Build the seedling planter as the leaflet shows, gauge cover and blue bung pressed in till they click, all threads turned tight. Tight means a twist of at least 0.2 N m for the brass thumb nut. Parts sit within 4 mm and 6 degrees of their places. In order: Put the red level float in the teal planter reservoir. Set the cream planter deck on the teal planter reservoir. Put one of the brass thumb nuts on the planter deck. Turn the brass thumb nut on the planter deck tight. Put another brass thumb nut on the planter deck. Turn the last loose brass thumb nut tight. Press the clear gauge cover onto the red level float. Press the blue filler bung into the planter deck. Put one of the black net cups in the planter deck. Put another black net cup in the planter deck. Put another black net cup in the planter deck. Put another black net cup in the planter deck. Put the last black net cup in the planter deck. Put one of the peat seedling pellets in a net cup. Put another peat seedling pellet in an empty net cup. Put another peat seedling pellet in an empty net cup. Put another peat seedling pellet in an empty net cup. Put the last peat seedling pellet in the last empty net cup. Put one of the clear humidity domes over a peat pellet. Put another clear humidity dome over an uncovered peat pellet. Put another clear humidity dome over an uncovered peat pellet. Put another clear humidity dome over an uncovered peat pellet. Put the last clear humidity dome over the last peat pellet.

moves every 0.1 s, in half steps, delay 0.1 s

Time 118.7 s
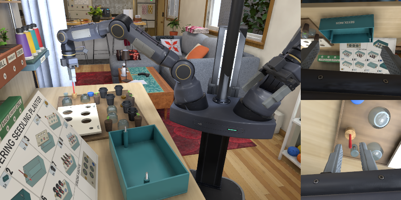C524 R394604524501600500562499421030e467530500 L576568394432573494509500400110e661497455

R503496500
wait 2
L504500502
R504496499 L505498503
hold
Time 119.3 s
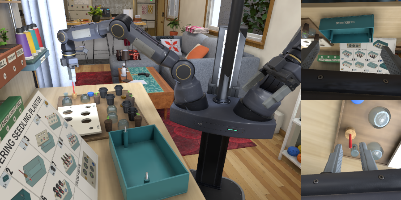C524 R394604524501600500562499421030e467530500 L577568394432573494509500400110e661497456

hold
L503500500
hold
R498506501
R493520501
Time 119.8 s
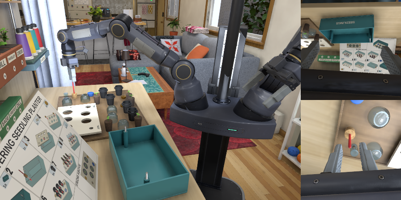C524 R394604524500600500562500421030e467530499 L577568394432573494509500400110e661497456

R490532501
R494534500
R500530500
R503526500
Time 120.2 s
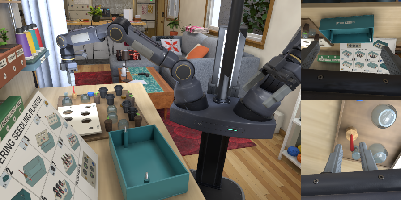C524 R393611524501600500561499421030e465534500 L577568394432573494509500400110e661497456

R503516500
R503508500
hold
R503498500
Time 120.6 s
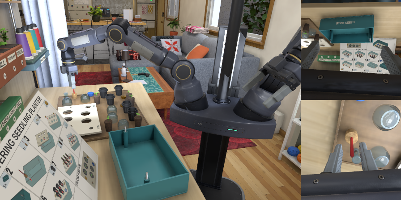C524 R393614523500600500561500421030e464534500 L577568394432573494509500400110e661497456

R503496500501500502470
hold
hold
hold
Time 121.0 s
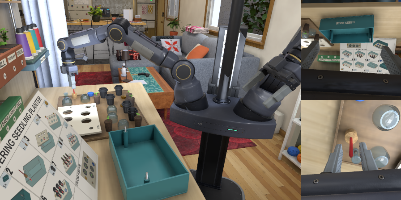C524 R393613523500600500562500421027e465534499 L577568394432573494509500400110e661497456

hold
hold
hold
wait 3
R501466502
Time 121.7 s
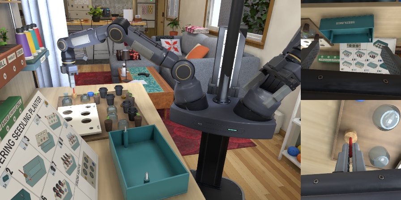C524 R393613523500600500561500421005e465534499 L577568394432573494509500400110e661497456

R504432499
R512406490
R525404471499498498500
R547428441499492498500
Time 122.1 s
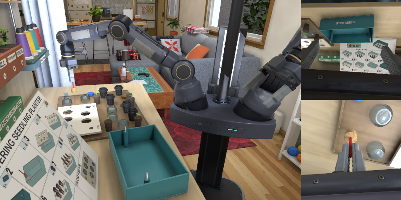C524 R394600522500600500562500421005e469527498 L577568394432573494509500400110e661497456

R569460414500488500500
R582480396500486500500
R583490394500486500500
R582496396499486498500
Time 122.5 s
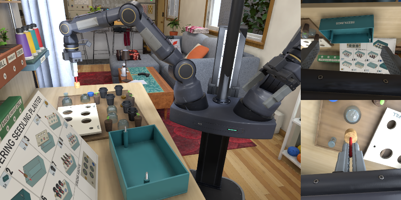C524 R406592507500600500567501426005e481514493 L577568394432573494509500400110e661497456

R583494394499486498500
R582494396499488498500
R582494396500488500500
R583494394500486500500
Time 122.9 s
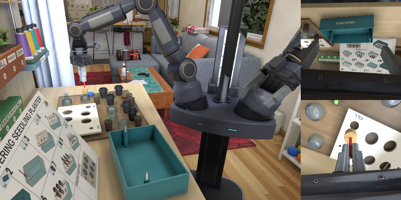C524 R425591482500600500574500433005e498502494 L577568394432574494509500400110e661497456

R583494394499486498500
R583494394499486498500
R583494394499486498500
R582492396500488500500
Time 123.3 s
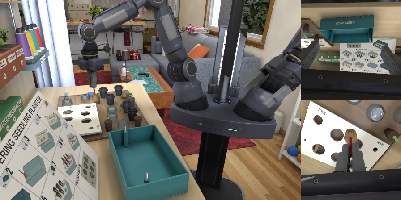C524 R442590460500600500581500441005e504499497 L577568394432573494509500400110e661497456

R582494396500488500500
R583494394500486500500
R583496394499486498500
R582494396499486498500
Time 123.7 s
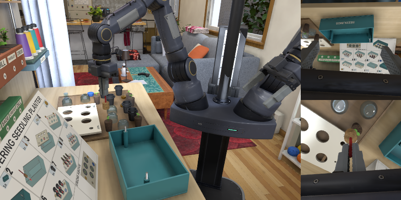C524 R459589439499600500586501449005e504499493 L577568394432573494509500400110e661497456

R582494396499486498500
R582494393500486500500
R580494397500488500500
R580494397499488498500
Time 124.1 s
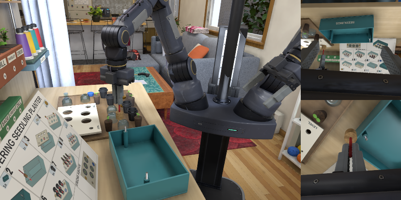C524 R476588417500600501591501458005e503501482 L577568393432573494509500400110e661497456

R583494394497486500500
R583494394497486500500
R580494397500488500500
R580494397500488500500
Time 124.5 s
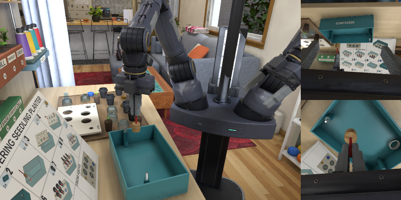C524 R493587395500600500594500466005e504504466 L577568394432573494509500400110e661497456

R579496398500486500500
R580498397497486500500
R577506402497486500500
R555524432
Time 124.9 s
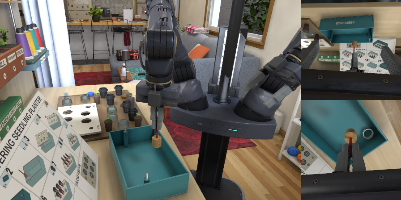C524 R507587376500600501597500474005e508509452 L577568393432573494509500400110e661497456

R530540464500496500500
R508532488
hold
hold
